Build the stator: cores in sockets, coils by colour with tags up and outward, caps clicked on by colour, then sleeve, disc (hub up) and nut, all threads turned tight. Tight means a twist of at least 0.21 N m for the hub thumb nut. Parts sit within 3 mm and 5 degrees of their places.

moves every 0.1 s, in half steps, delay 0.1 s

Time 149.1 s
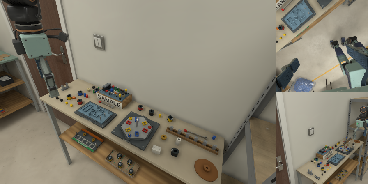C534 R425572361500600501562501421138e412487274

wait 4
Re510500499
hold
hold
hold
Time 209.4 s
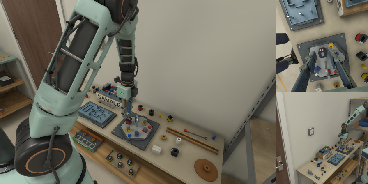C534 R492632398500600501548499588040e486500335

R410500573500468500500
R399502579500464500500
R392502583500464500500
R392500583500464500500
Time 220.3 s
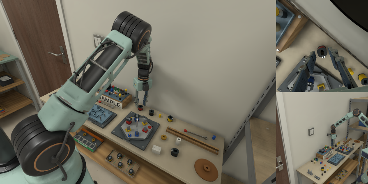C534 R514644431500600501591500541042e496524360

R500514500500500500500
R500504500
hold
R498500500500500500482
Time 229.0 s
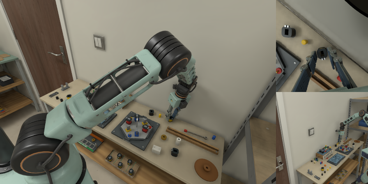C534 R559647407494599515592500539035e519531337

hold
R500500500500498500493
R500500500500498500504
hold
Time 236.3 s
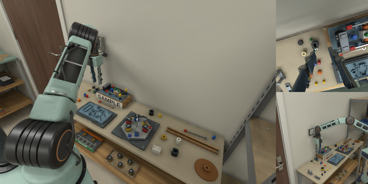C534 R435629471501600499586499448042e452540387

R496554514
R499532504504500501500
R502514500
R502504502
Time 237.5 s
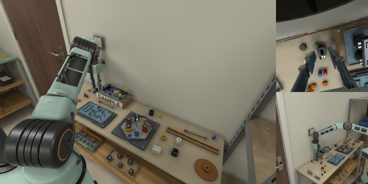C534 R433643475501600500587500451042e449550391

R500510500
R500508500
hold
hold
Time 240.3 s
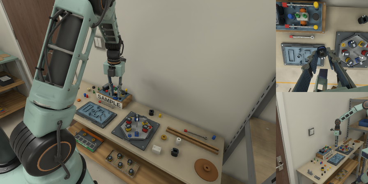C534 R477616415500600502598500479029e473499343

R579500391498484500500
R579502391498484500500
R579514393498486500500
R574532399498486500500
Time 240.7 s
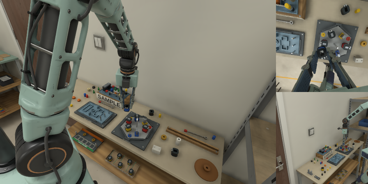C534 R495616392500600501600500491029e472492327

R559552419498488500500e533504480
R540562445498492500500
R522552473
R507534491500498498500
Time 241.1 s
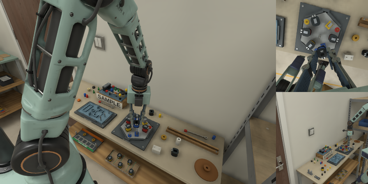C534 R507628376500600500600500498029e478493322

R500516498500498498500
hold
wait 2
R500502502
R500506500500500498500
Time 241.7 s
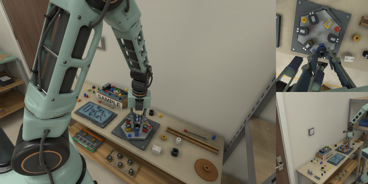C534 R507631376501600500600499499029e481494324

R500510500
R500510500
R502510500
R500510500
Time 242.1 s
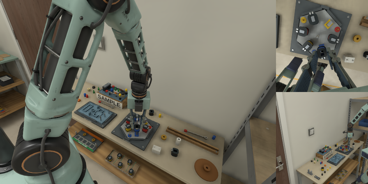C534 R507633376501600501600499499029e482495325

R500510500
R500510500
R500510500
R500508500
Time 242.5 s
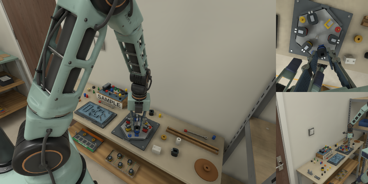C534 R507635376502600501600499499029e483496326

R500508500
R500510500
R500510500
R500510500
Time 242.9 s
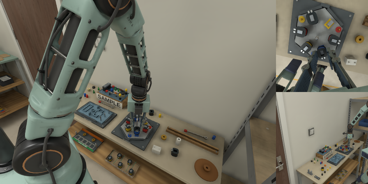C534 R507637376501600501600499499029e484497327

R500510498
R500510500
hold
R500502500500500500510
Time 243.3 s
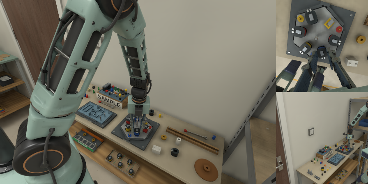C534 R507639376501600501600499499029e486498329

R500500500500500500509
hold
R500500500
hold
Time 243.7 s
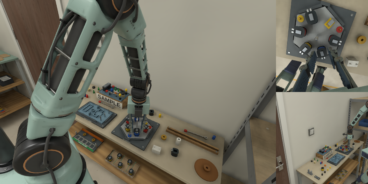C534 R507640376501600500600499499038e486498329

hold
R500484500
R498466502
R491456505
R482458512500500500504
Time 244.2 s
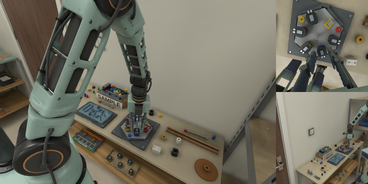C534 R507636376501600501600499499038e484496327

R456474530
R429492547500498500500
R405500564500496500500
R392502570
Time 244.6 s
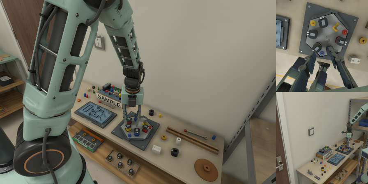C534 R498630382502600501600498500042e477494327

R389502574500496500500
R389500574
R385500574500498502500
R387500574502496502500
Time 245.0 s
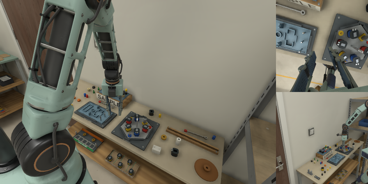C534 R477630396502600500600498502042e471496338

R387502576502496502500
R387502574
R387500576500496502500
R387500576
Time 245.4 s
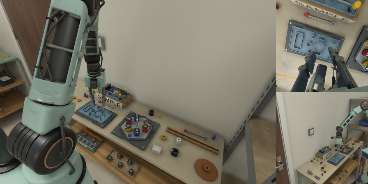C534 R452630412501600500600499504042e465501352

R387500574502496500500e461542563
R387500574
R389500574502496502500
R389502576502496502500
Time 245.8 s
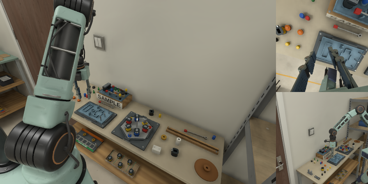C534 R423630430501600500600499507042e456510366

R389508574
R394516569502498500500
R418536554502496500500
R442550539
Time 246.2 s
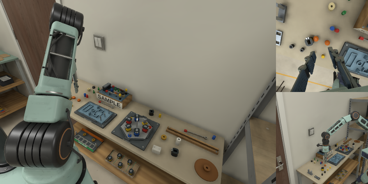C534 R400632446501600499600499509042e442525379

R471546522
R491534509
R502516502
hold
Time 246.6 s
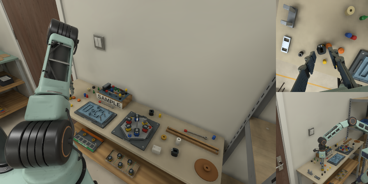C534 R391641451501600500599499510042e435535384

R502500500
hold
hold
R498508500
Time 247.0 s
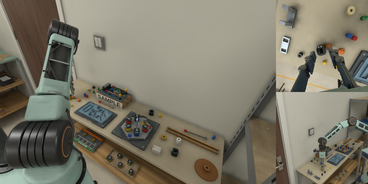C534 R391642451500600500599499510042e435535384

R496514501502502500500
R496518501
R498518500
hold
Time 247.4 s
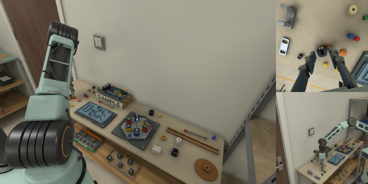C534 R391644451500600501600499509042e435536385

hold
R500498500500500500482
R500500500
hold
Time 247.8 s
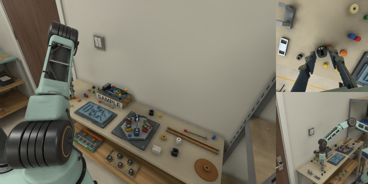C534 R391645451501600501600499509037e434537385

hold
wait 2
R500500500500500500492
hold
hold
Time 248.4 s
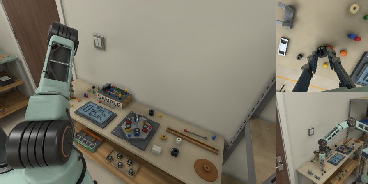C534 R391646451501600501600499509029e434537385

hold
hold
R500482500500500500504
R506462499500502500500
R526434489500506500500
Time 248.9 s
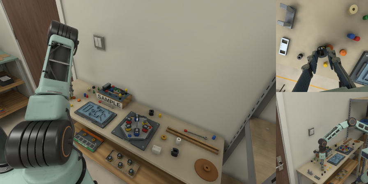C534 R391643451500600501600500509029e435536385

R552418477500512500500
R584422463498522500500
R609446452498530500500e569426449
R622476447498532500500
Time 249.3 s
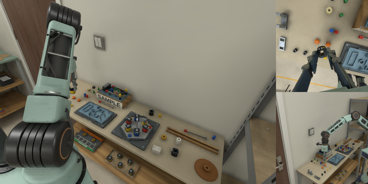C534 R401629446500600502600500500029e442522377

R626492444498532500500
R626500444498534500500
R627500442498534500500
R624500444498534500500
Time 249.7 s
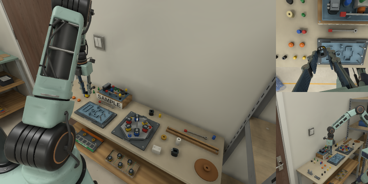C534 R432626433500600501596500472029e456509365

R624500444498534500500
R624500444498532500500
R626498444498532500500
R626498444498534498500
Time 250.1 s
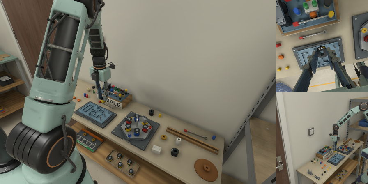C534 R456626423500600501588501452029e465502353

R624500446500534498500
R622500446500532500500
R624500444498532500500
R624500444498534500500
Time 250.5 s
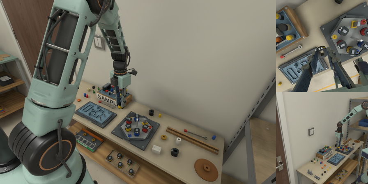C534 R487626409500600501571501429029e472499344

R620500447500532498500
R609506452500528498500
R594514458498524498500
R564522472498518498500
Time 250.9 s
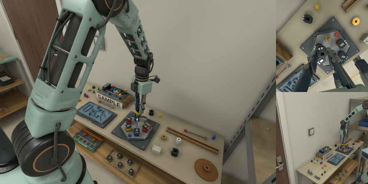C534 R512627398500600501553501415029e479499339

R532522486500510498500
R511514495
R502506498
hold
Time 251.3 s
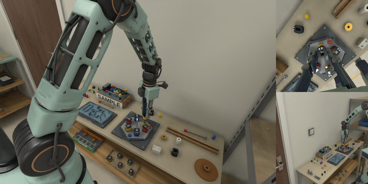C534 R519630395501600500547500412029e484501340

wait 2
R500502502
R500506502
R500510500
R500510500
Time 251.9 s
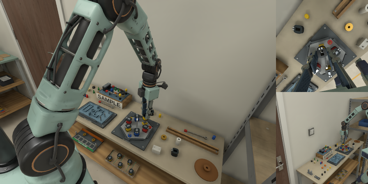C534 R519631395501600500547500412029e484502340

R500510500
R500510500
R500510500
R500510500
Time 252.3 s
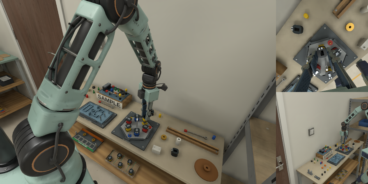C534 R519633395501600500547500412029e485502341

R498510500
R498510500
R500510500
R500510500
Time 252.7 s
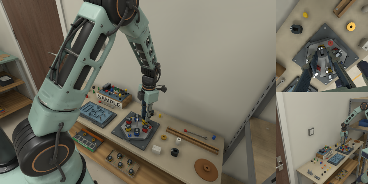C534 R519636395501600500547500412029e486503342

R500510500
R500510500
R500510500
R500508500
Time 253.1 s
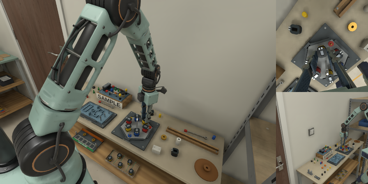C534 R519638395501600500547500412029e487504343

R500506500
R500502500500500500510
R500500500500500500509
hold
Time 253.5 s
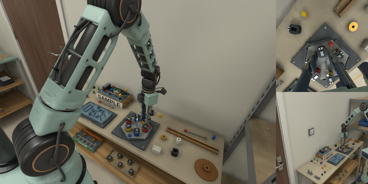C534 R519639395501600500547500412036e487505344

hold
hold
hold
R502484500e502494488
R505468505500502500500
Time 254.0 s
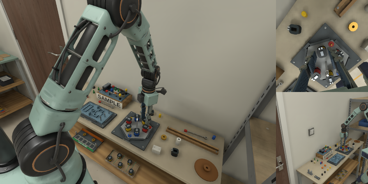C534 R519639395501600500547500412038e487505344

R520462517500512500500
R542472536500526500489
R569490558500540500500
R587508572500552500500
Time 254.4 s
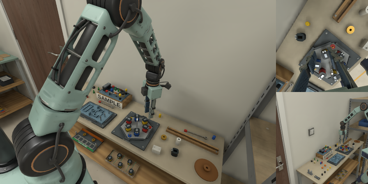C534 R525632401501600500535500406035e487505343

R580532569500550500500
R565550557500540500500
R540546534502524498500
R518534515502510498500
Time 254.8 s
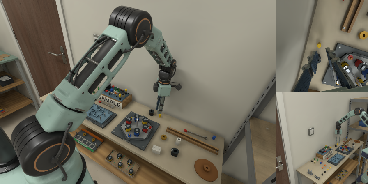C534 R541639414499600499502499400027e496519356

R506516503
hold
R500500500
hold
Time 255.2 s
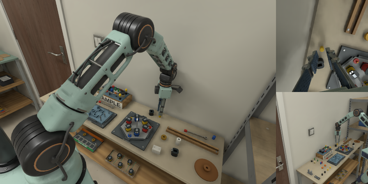C534 R542642415500600500500500400027e498523358

hold
hold
R500512498
R500522498500502500500
R500526498
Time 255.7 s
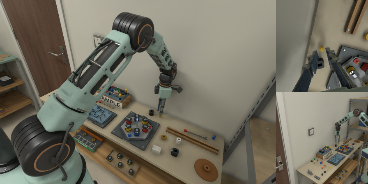C534 R542643415500600500500500400027e498523358

R498524500
R498516500
hold
hold
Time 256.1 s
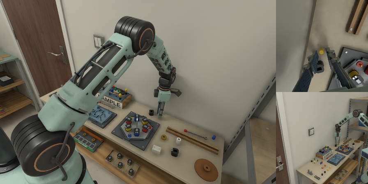C534 R542648415500600500499500400027e499525359

R500500500500500500473
R500500500
hold
hold
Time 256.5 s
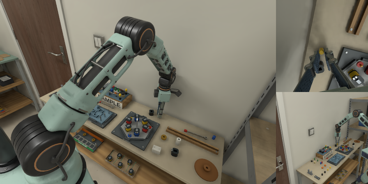C534 R542648415500600500499500400014e499525359

hold
hold
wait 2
R500482500
R494462499500504500500
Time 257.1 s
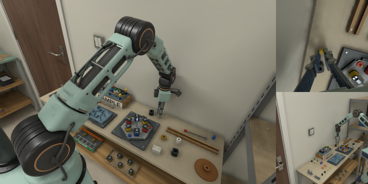C534 R542648415500600500499500400014e499525359

R474436495500518500500
R447420489500534500500
R414428483500558500500
R386450475498578500500
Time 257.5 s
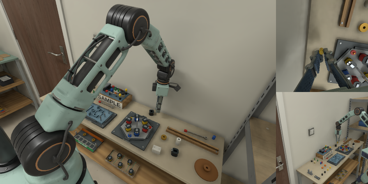C534 R536636414500600501486501401014e492516356

R372476473498586500500
R374496473498586502500
R392516476500574502500
R418530483500558502500
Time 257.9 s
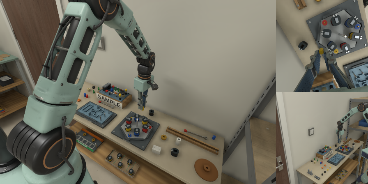C534 R510629408501600501431501427014e472503352

R449534489500536502500e483500508
R478528497500516500500e501506510
R494516499
hold
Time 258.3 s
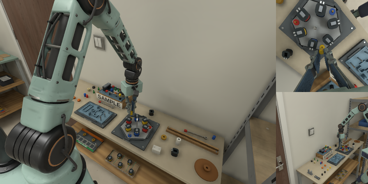C534 R498635406501600501413501450014e467502353

hold
hold
R500502500
R498504502
R498508502500500502500
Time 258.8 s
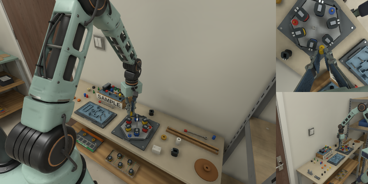C534 R498636405500600501413501451014e467502353

R500510502
R500510500
R500510500
R500512500
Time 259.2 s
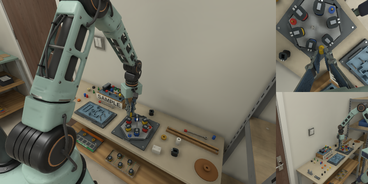C534 R497638406499600501413500451014e468503354

R500512500
R500512500
R500512500
R500510500
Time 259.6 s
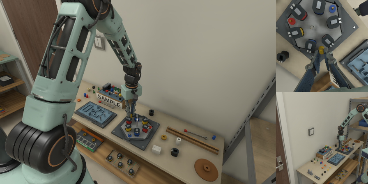C534 R497641406499600501413500451014e468505356

R500510500
R500510500
R500512500
R500516500
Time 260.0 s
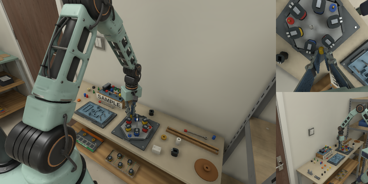C534 R497643406500600501413500451014e469505357

R500520500
R500524500
R500526500
R500526498
